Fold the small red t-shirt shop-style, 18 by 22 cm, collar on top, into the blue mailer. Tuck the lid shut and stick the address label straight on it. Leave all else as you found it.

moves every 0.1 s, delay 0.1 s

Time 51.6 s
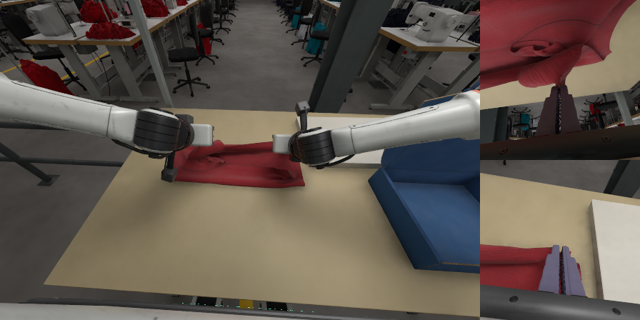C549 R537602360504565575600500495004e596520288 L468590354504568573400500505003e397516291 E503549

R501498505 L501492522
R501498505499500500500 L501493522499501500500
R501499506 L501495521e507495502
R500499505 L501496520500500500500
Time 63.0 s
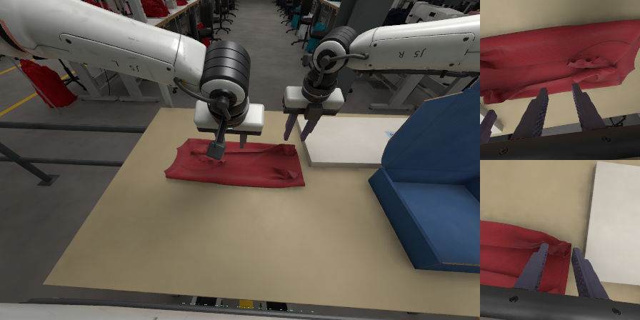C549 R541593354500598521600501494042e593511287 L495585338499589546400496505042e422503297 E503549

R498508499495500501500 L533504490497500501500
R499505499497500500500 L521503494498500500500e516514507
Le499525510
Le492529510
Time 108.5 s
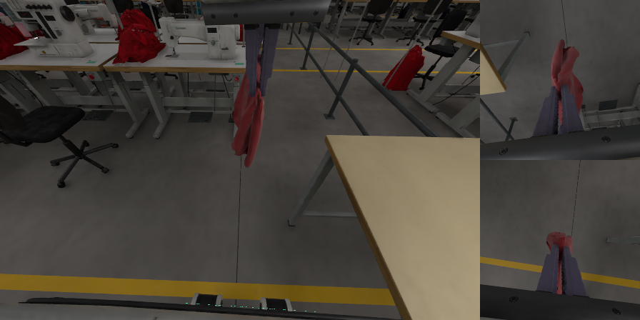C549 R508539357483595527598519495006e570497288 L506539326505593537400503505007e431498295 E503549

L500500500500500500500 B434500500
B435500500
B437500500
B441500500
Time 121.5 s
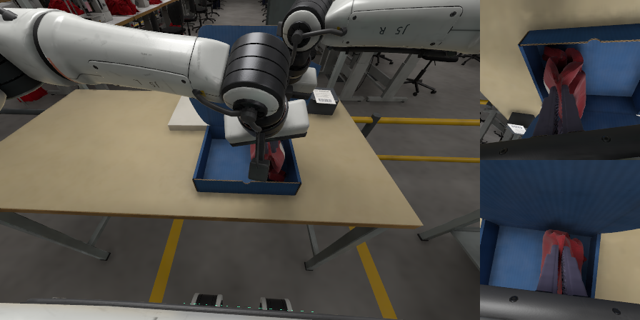C549 R518578357493592538600509496006e585508290 L517578326522585548403523504007e427516302 E503549

R494506501500500499500 L495506501
R495505500 L496506501500500499500
R496505500500500499500 L496505500500500499500
hold
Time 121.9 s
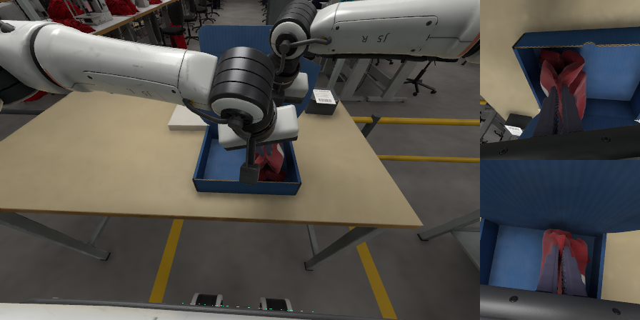C549 R516580358495593537600507496006e582509292 L514580327524585548403525504007e424518302 E503549

L499501500
hold
hold
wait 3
R496500500 L496500500500501499500
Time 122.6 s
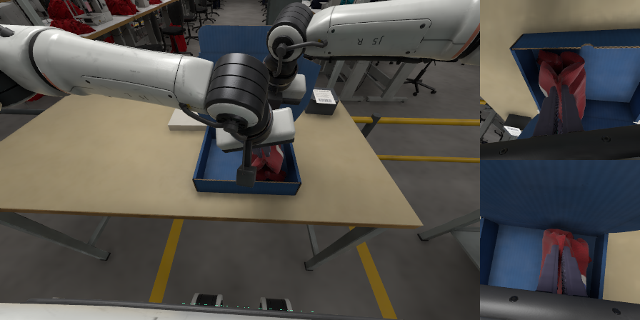C549 R515581358495593537600507496006e581510292 L514581327524585548403525504007e423518302 E503549

R491500500500500499500 L491500500500501498500
R488501501500500498500 L488500500500500498500
R487501501 L487500501500500498500
R486502500500500498500 L486501501500500498500
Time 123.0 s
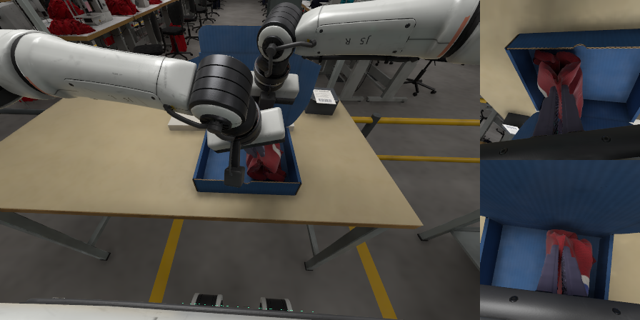C549 R511581358497593537600505496006e577509293 L510581327526584547404528504007e419519302 E503549

R484502501 L484502500500500497500
R483502501500501498500 L483503500500500497500
R483503501500501498500 L482504501500500497500
R482505501501500497500 L482505501500500497500
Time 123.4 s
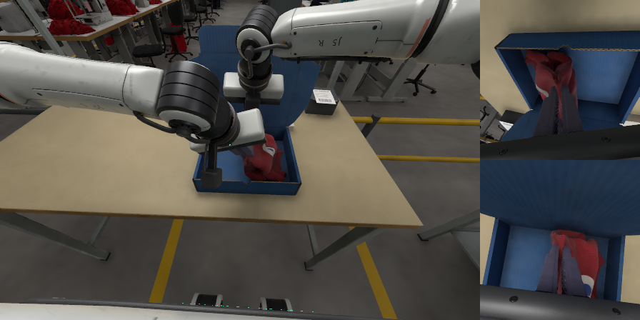C549 R504582358500593537600502496006e570510295 L503582327529583548405531504007e409521299 E503549

R482506501501500497500 L482505501500500497500
R483507501500500498500 L483506501
R484508501500500498500 L483508500499500498500
R484510501500500497500 L484510501500500497500
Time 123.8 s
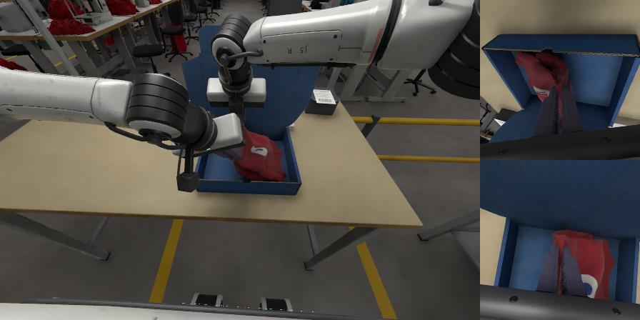C549 R496585358503593537600499496006e560512296 L495585327532582547406535504007e399525295 E503549

R485510501 L485510501500500497500
R487510501501500498500 L487511500
R489511501501500498500 L489511500500500499500e487505491
R490511500500500498500 L490511500500500498500e489506491
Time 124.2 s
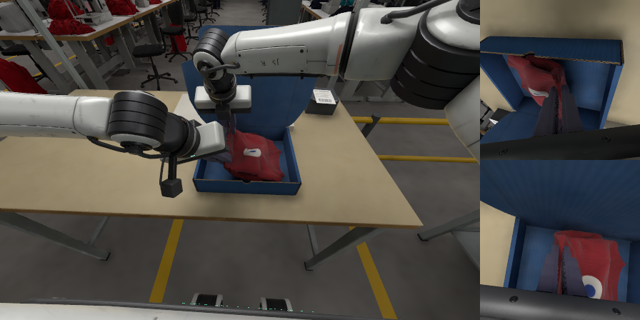C549 R490590359506592538600495496006e551515297 L489590328535581547407538504007e391529290 E503549

R491510500 L490510500500500498500e489507491
R492509500500500499500 L492509500e491507493
R494508500 L494507500500500499500e493504494
R497504500 L497504500
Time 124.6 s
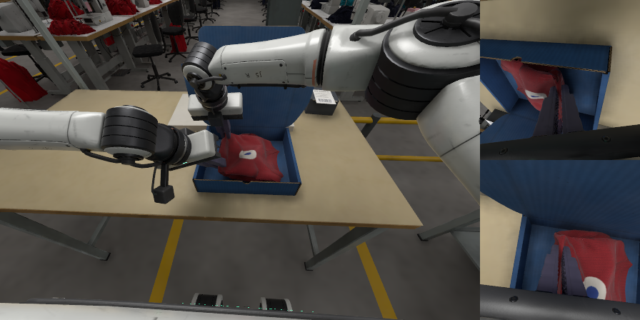C549 R486594359508593537600493496006e545518297 L485594328537580547408540504007e386532286 E503549

R499501501
hold
L500500500
R500500500500500499500
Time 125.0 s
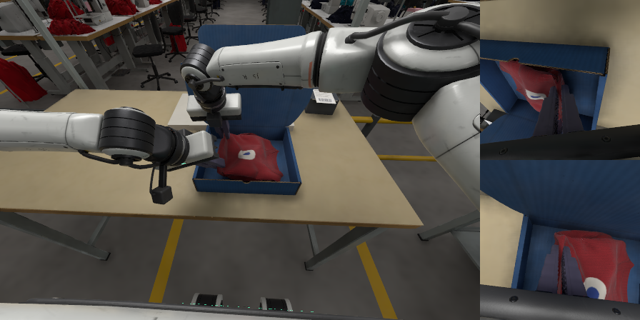C549 R485594359508592537600493496006e544519297 L484594328537580547408540503007e385532285 E503549

hold
hold
hold
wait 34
R502495500 L502495500
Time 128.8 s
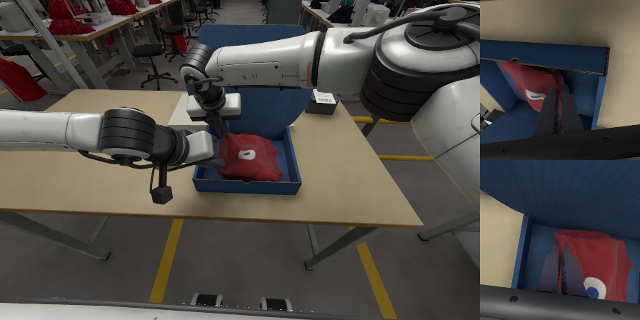C549 R486594359509592537600492496006e544519297 L484594328537580547408540503007e385532285 E503549

R503490499500500501500 L503490500
R504488499 L504488499500500501500
R504487500500500501500 L505486500
R505486500500500502500 L505485500500500501500
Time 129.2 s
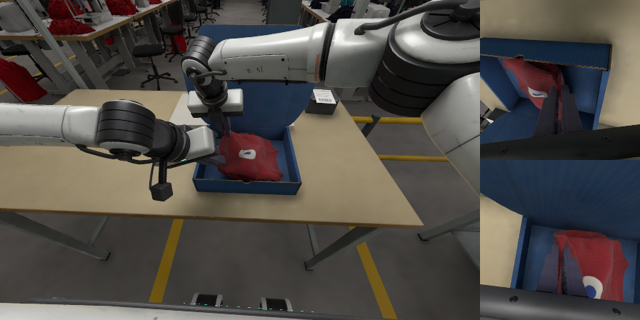C549 R487591359508592537600493496006e546516297 L485591328536580547408539503007e386530286 E503549

R506484500 L505485499500500502500
R506484500500500501500 L507484499
R506483499500500501500 L507483500501500501500
R507482499500501502500e510487497 L507482500500501502500
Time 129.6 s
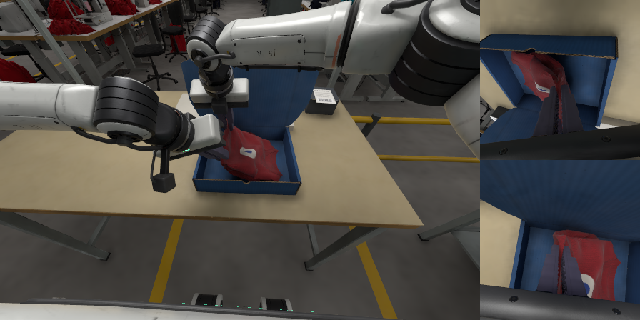C549 R489584359505593537600496496006e550513296 L488584327534581547407537503007e390526289 E503549

R508482500500501502500 L508481499500501502500
R508482500500500502500 L508481499500500502500
R509481499 L509481500
R510480499500500502500 L510480499500500501500
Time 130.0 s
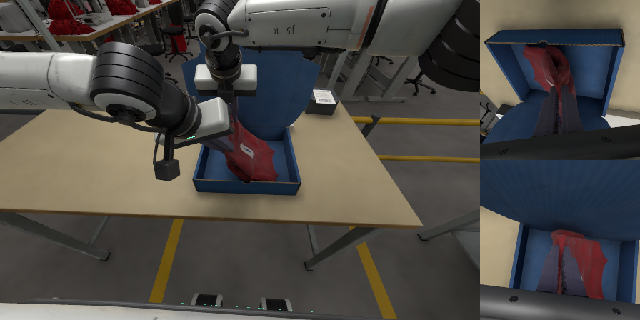C549 R492577358502593537600499496006e555508295 L491576327532582547406534504007e394521291 E503549

R510479499 L511480499500500502500
R512480499500500502500 L512480499500500502500
R513480499500500502500 L512479499500500502500
R514480499500500502500 L514479499
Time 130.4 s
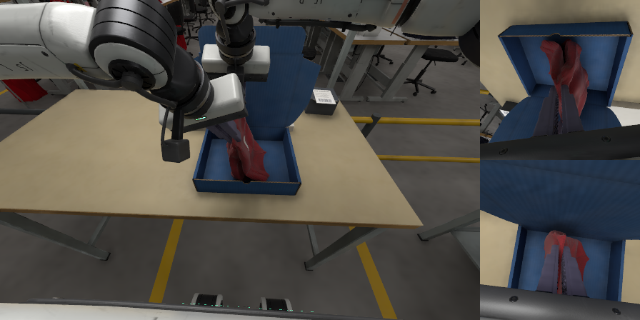C549 R497568358500593538600502496006e561504293 L496568327530583547405532504007e401515293 E503549

R514480499500500502500 L515480499500501502500
R515480499500501503500 L516480499e520484502
R516480499 L516480499500500501500e520484501
R518480499500500502500 L517481498500500501500e521485501
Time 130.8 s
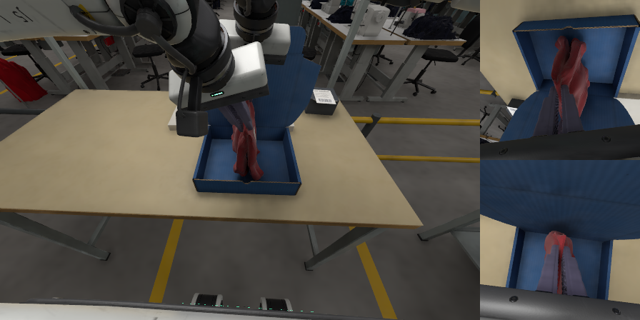C549 R503559357496593538600506496006e569501291 L502558326527584547404529504007e409508295 E503549

R518481499500500503500 L518482498499501502500
R519483499500500503500 L520482499
R520483499500500502500 L520482499500500501500
R520484498500500502500 L520484498500500501500
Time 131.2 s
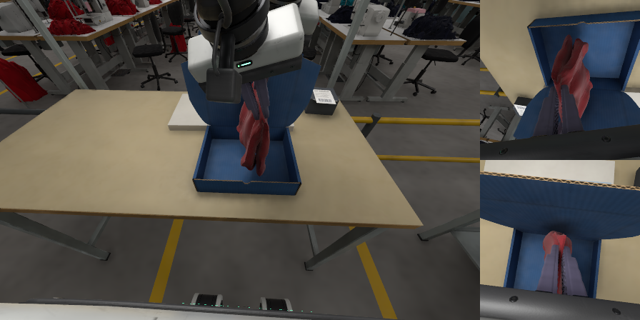C549 R511550357492592538599510496006e577499288 L510550326525585545404527504007e418502295 E503549

R521485498500500502500 L522485498500500501500
R523486499500500502500 L523486499500500501500
R523487499500501502500 L523488499
R523489498500501502500 L523489498500501500500
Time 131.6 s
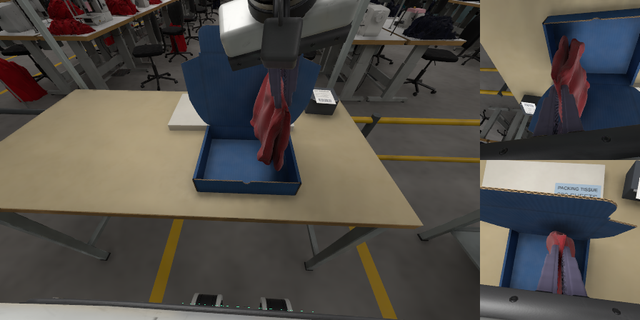C549 R521543356489592538599513496006e585498284 L520543325524586545403525504007e430498295 E503549

R524491498500500502500 L524491498500501500500
R525493499500500502500 L525493499
R525496499500500502500 L525495499
R524498498 L524497499
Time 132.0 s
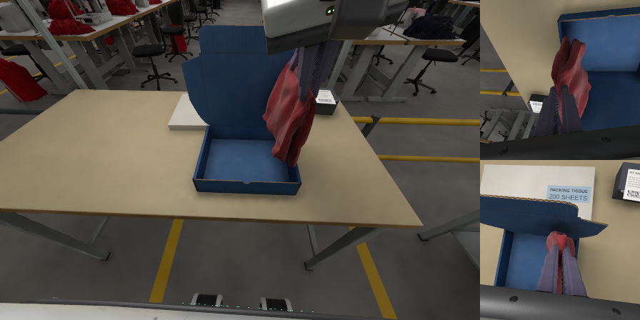C549 R532539356486591538599516496006e593499281 L530540324523586545403524504007e441495294 E503549

R524500498500500501500 L524499499
R524503499e516504490 L524503499
R523506499500501501500e516505490 L523505499
R521508499500501501500e515507492 L522508499
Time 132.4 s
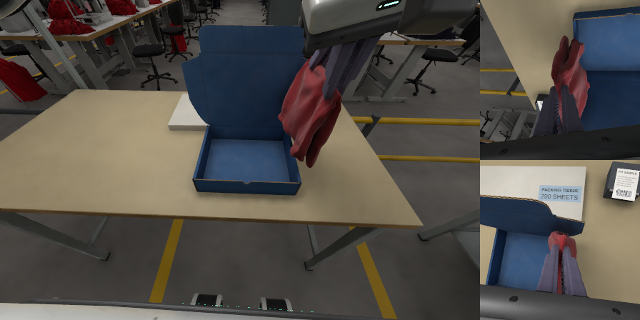C549 R542539355485591538598518496006e601501277 L541539324523586545403524504007e452495293 E503549

R520509500500500501500e515508492 L520510499500500499500
R518512500500500501500 L518513499
R515514500 L515514499500500499500
R512515499500500501500 L512514499
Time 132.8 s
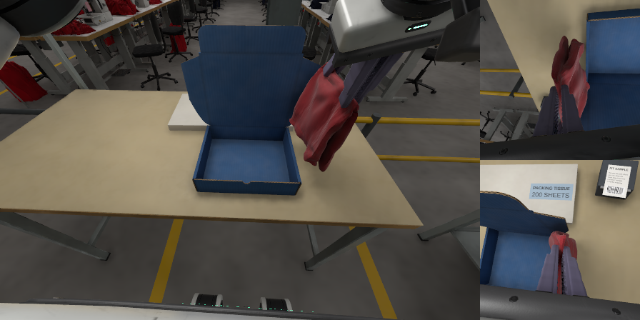C549 R551543355483591539598520496006e608504273 L550544324524586545403524504007e460497292 E503549

R509515499 L509515500501500498500
R506516500 L506516500
R503516500 L503516500
R501515500 L502515500
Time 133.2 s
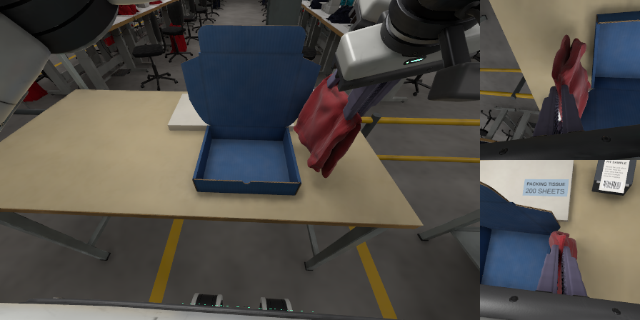C549 R555550354483591538598520496006e612508271 L554550324525586545404526504007e463500292 E503549

R501514500 L501514499501500499500
R500513500 L500513499
R499511500 L499512500
R500507500
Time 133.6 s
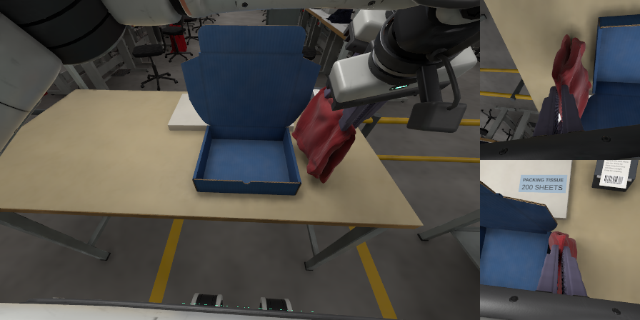C549 R556557354483591539598520496006e613511271 L555557323526585546404527504007e462503294 E503549

L500502500
hold
hold
hold
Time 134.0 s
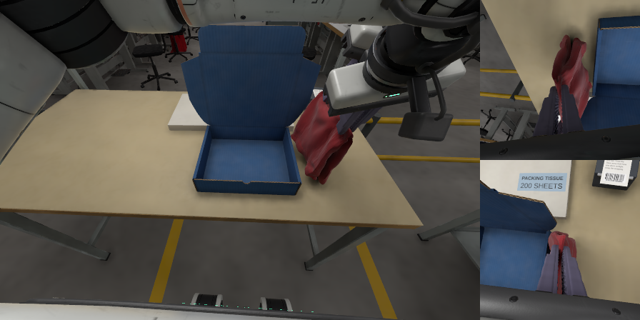C549 R556558354483591539598520496006e614512271 L555559324526585546404527504007e462503294 E503549

hold
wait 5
R496501500 L495500500500500499500
R491501500500500499500 L491501500
R488502501 L488501501
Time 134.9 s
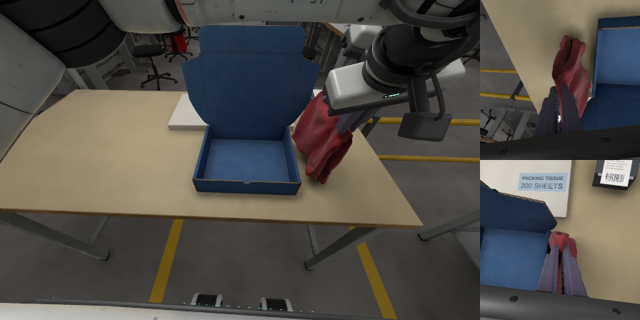C549 R555558354483591539598520496006e613512271 L554559323526585546404527504007e461503295 E503549

R488502501500500498500 L488501501500500499500
R488502501 L487502501
R486502501500500498500 L486502500
R485502501500500498500 L485502500500500499500
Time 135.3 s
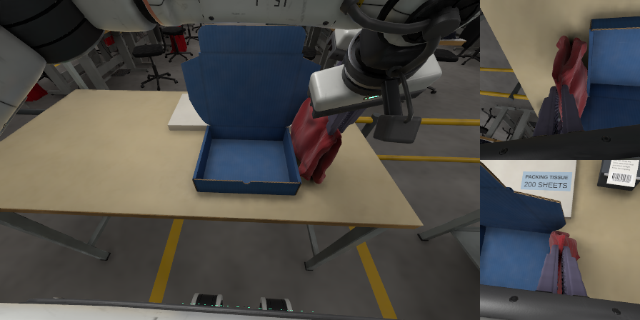C549 R550559355485591538598518496006e610510274 L549560324527584546404529504007e455503296 E503549

R484503500500501498500 L484503501
R483503500500500498500 L483504501499500499500
R482504501500500498500e486493508 L482504501499500499500
R482504501500500498500 L482504501500500499500
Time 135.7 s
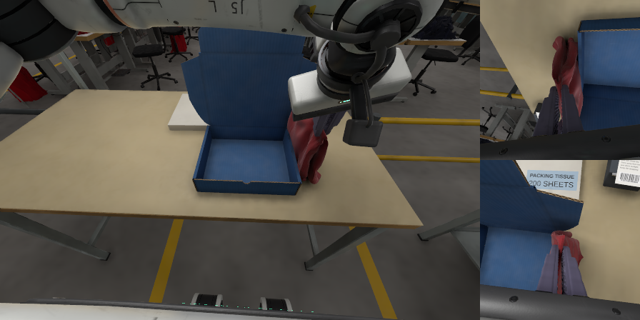C549 R543561355488592538599514496006e605509278 L542561324528584546405530504007e447503298 E503549

R481504501500500498500 L481504501501500499500
R482506501500500498500 L481505501501500499500
R481507501500500498500 L481506501500500499500e479500500
R481507501500500498500 L481507500500500499500
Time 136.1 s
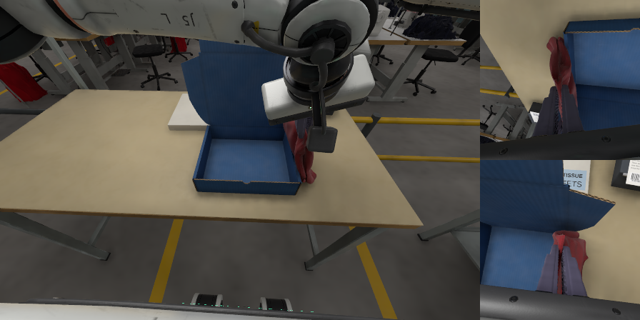C549 R535563355491592538599511496006e598507282 L533563324530583547405532504007e438504299 E503549

R481508501500500498500 L481508500501500499500
R481509501500501498500 L481509501501500499500
R481509501500500498500 L481509501500500499500
R481510501500500498500 L481510501500500499500
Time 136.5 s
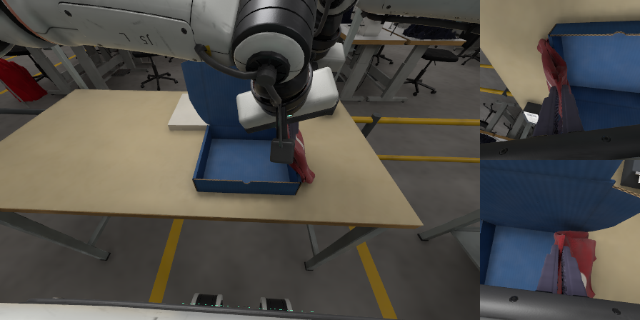C549 R526566356495593538600507496006e591506286 L525566325531582547406533504007e429505299 E503549

R482511501500500498500 L482511501500500499500
R482511501500500498500 L482511501500500499500
R483511501 L482512501500500499500
R483512501501500499500 L483512501500500498500
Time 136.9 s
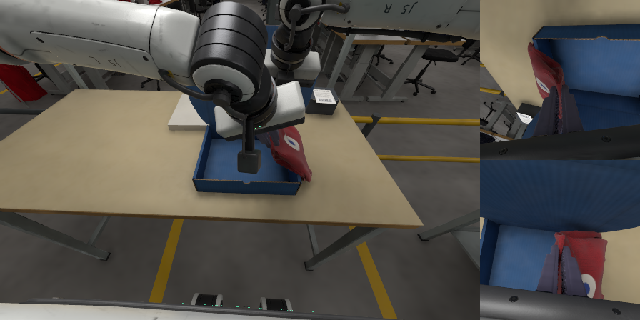C549 R518571356498593537600504496006e583507290 L517571325533582547406535504007e420509299 E503549

R484513501501500498500 L484512500
R484513500500500498500 L484512500499500499500
R485512500 L485512500
R486512501500500499500 L486512501500500499500
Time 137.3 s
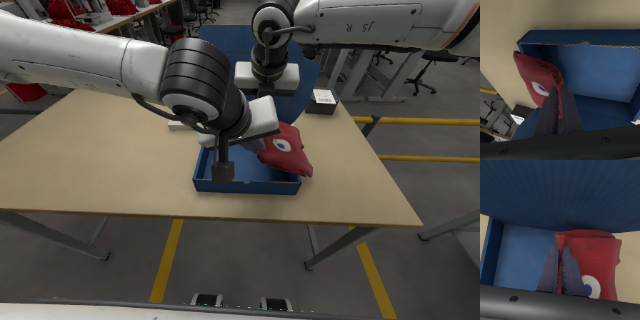C549 R511577356500593538600502496006e575509293 L509576325534581547407537504007e412513298 E503549

R487512501500500498500 L487512501
R487511501 L487512501500500499500
R488511500500500499500 L488511500500500498500
R489511500500500498500 L488511500
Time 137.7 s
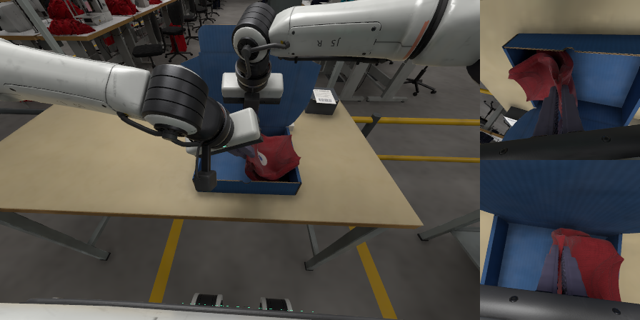C549 R505582357502593537600500496006e569511295 L503582326535581547408538504007e405517296 E503549

R489510501 L489510500
R490509501 L490509501500500499500e490503495
R491508500501500499500 L491508500
R492508500 L492507500500500499500
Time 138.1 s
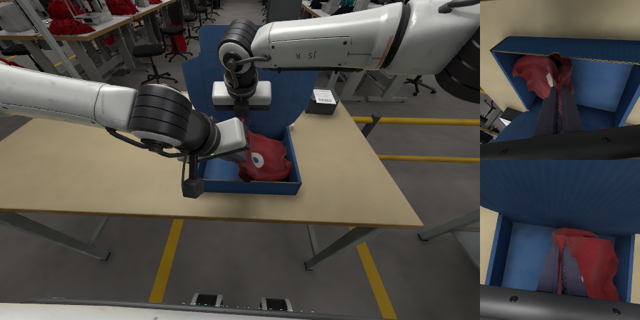C549 R500586357503593537600498496006e563513297 L499586326537580547408540504007e400520294 E503549

R493507500500500499500 L493507500
R496504501
L499501500
hold
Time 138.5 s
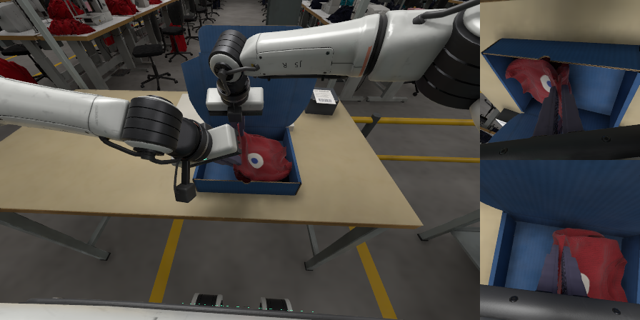C549 R497589357505593537600496496006e560515297 L496589326537580547409540504007e397522292 E503549

hold
hold
R497501500 L497501500
R494503500500501499500 L493503500
R491505500 L490504500
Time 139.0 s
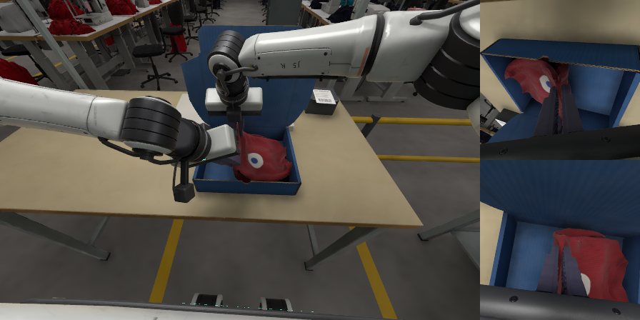C549 R496590357505593537600497496006e559515297 L495590326537580547408540504007e396522292 E503549

R489505500 L489504500500500500500
R488506501 L489505501
R488507501 L488507501500500501500
R488507501 L487508500
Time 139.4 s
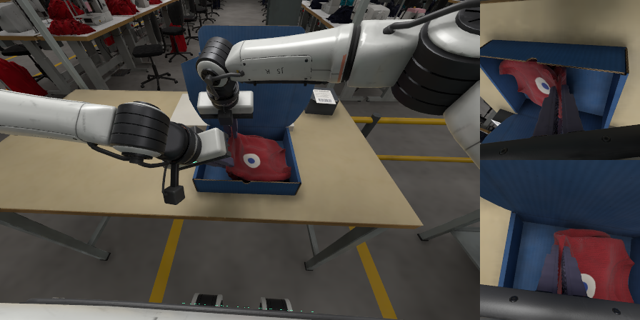C549 R491592357506593537600496495006e554517298 L490592326537580547408540504007e392524290 E503549

R488507501 L488508500500500501500
R488509500500500501500 L488509501500500501500
R489510500 L489509501500500501500
R490509500 L490509500500500502500
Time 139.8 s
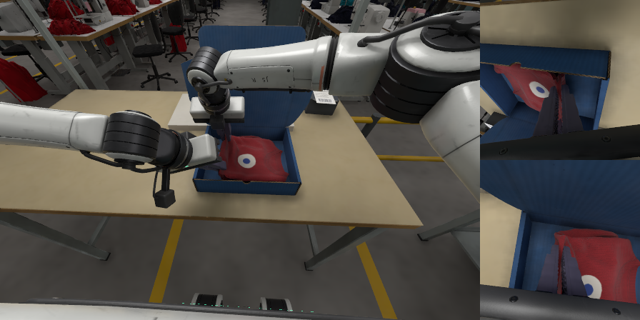C549 R486596357505593537600496496006e549520298 L484596326535581547408538504007e388526287 E503549

R491508501501500501500 L492508500
R493508500 L493507500500500501500
R495506501 L494506500
R497503501 L496504500
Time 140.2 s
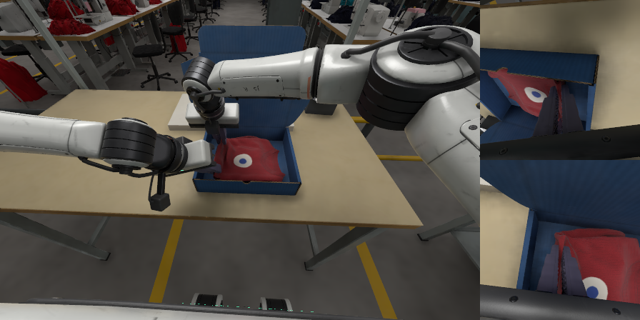C549 R482599357504593538600498496006e545522298 L481599326534582547407536504007e386528285 E503549

R499501500 L499501500
hold
hold
hold
hold
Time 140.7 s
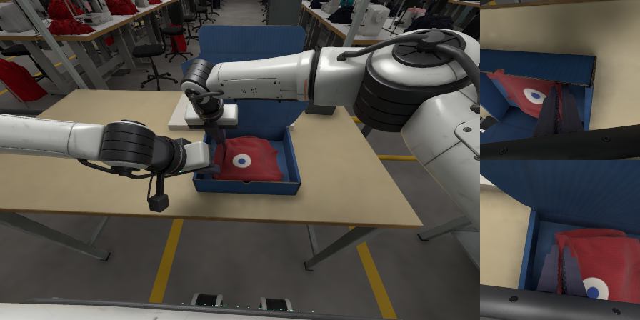C549 R482600357504593538600498496006e545523298 L480600326533582547407536504007e385528285 E503549

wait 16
R499501502 L500501501501500500500
R499501503 L500501503
R500502504501500500500 L500502504
R501502505502500500500 L500502505501500500500
R500503505502500500500 L499503505
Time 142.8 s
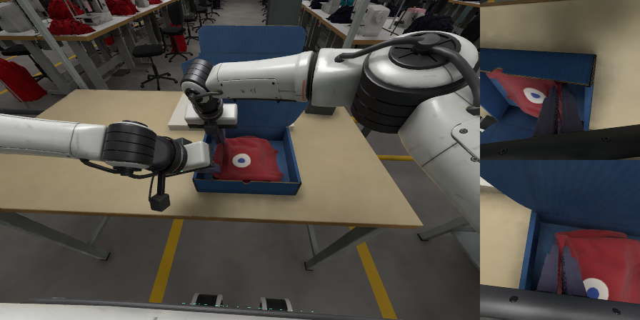C549 R482600359504592538600498496006e544524298 L480600328533581548407536504007e385529285 E503549

R500503505502500500500 L499503505
R500505505 L500504505501499500500
R500506505501500500500 L501506504
R500506504501500500500 L501507504501500500500
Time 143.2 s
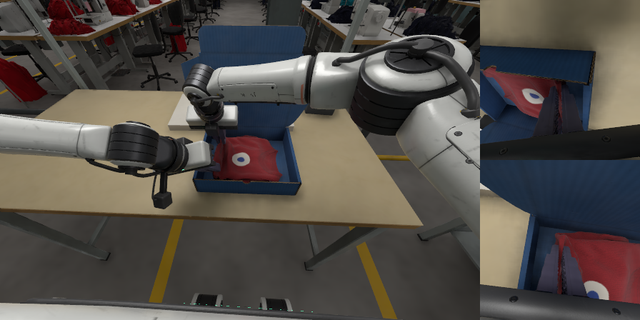C549 R482602361504591541600498496006e544525298 L480602330533581549407536504007e386530286 E503549

R501506503501500500500 L500506503
R501506503501500500500 L500505502501500499500
R501505503501500500500 L501504502
hold
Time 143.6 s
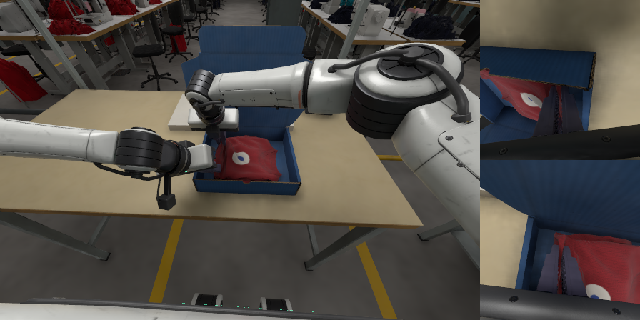C549 R482604362504591542600498496006e543526298 L480604331533580550407536504007e386532286 E503549

hold
L500501500
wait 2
R501500500500500501503 L501500500500500502503e505493504
R501500500500500502517 L502499500500500504517e509493507
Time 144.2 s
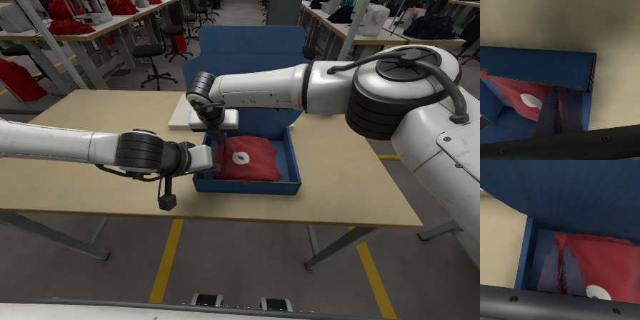C549 R482605362503591542600498496006e543527298 L480605331533580550407536504007e386532286 E503549

R502500501500500503500e507496501 L503498501500500505500e512494508
R502500501500500503500 L502498501500500505500
R501498500500500503500 L502498500501500505500
R500498499500500503500 L501499500501500504500
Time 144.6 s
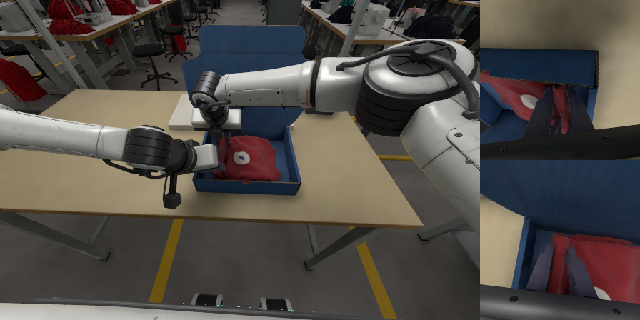C549 R483605363500591542600502496023e546525299 L481604331527582550405529504024e391529290 E503549

R496498500500500503500 L497498500500500503500
R492498500500500503497 L494496500500500503497
R490496500500500503500 L493494501500500503509
R491494500500500503500 L493493501500500503500
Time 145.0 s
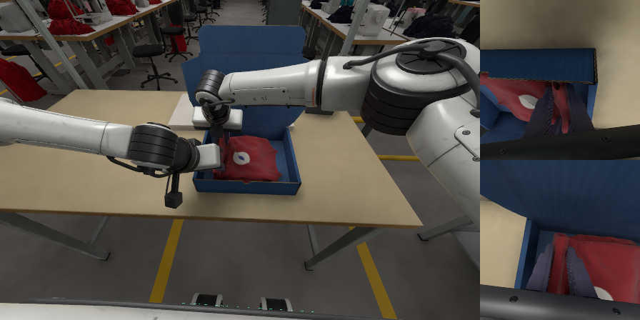C549 R481604363496591542600506496023e548525299 L480603331523583551403524504024e393527291 E503549

R493492501500500503509 L494492500500499503500
R494491501501500503500 L496492500500500503500
R495490500501500503500 L497491500500500503500
R497490500500500503500 L497491500500500503497
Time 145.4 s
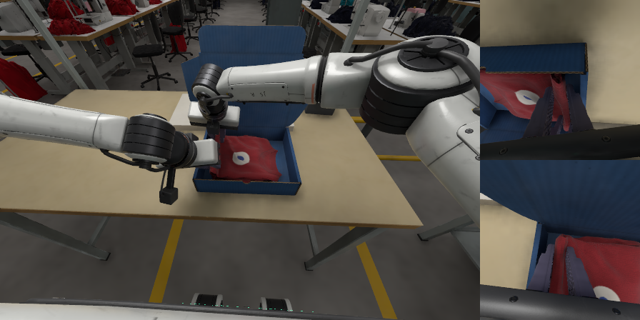C549 R478601363492590543599511496020e548524299 L478600332519584551402520504023e392524290 E503549

R499489499 L498489500
R501486498 L499488500
R503483496 L498486500
R505481495 L497484501
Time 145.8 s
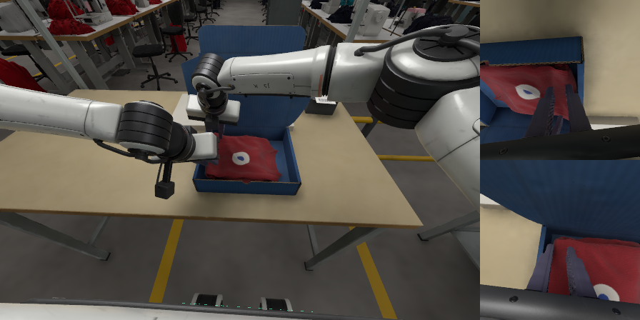C549 R477595362489590543599514496022e550522298 L477595332517584551402517504020e392521290 E503549

R507480493 L495482501499500499500
R510479492 L493480501498500498500
R512480490 L491480501496501498503
R515481489 L489480502496501497500
